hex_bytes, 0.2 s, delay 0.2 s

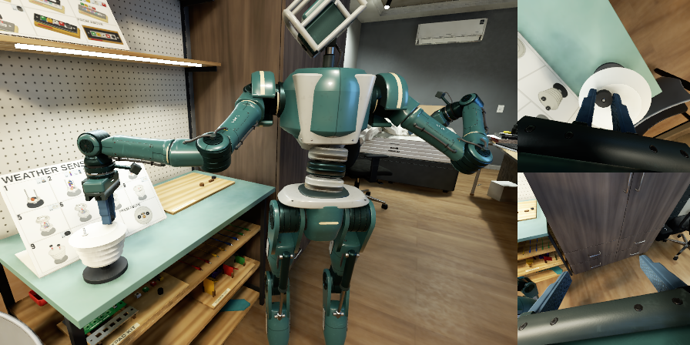R 700 162 1171, -52 53 67, 68 -22 70, 110. L -412 348 656, 0 100 0, 16 0 -99, 25. Base. Camera 504, 0 31 95, 100 -1 0

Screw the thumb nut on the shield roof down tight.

800800800800800800000800800800803800711A40800800800
